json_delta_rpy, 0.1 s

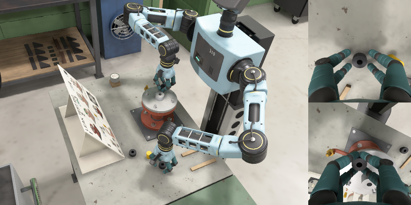R 281 -62 172, 0 -1 -100, -39 92 0, 0, tips 19 -8 130, 19 8 131, -19 9 130, -19 -10 130. L 429 236 20, 0 0 -100, 43 -90 0, 37, tips 18 26 131, 19 -27 131, -19 -27 131, -19 26 131. Base. Camera 817 791 1073, -35 -61 -71, -90 44 6

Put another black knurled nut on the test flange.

{"right": {"thumb": {"thumb_x": 0.0, "thumb_y": -2.7, "thumb_z": -0.1}, "index": {"index_x": 0.0, "index_y": 3.0, "index_z": 1.0}, "middle": {"middle_x": 0.0, "middle_y": 2.0, "middle_z": 0.1}, "ring": {"ring_x": 0.0, "ring_y": -2.1, "ring_z": 1.0}}}
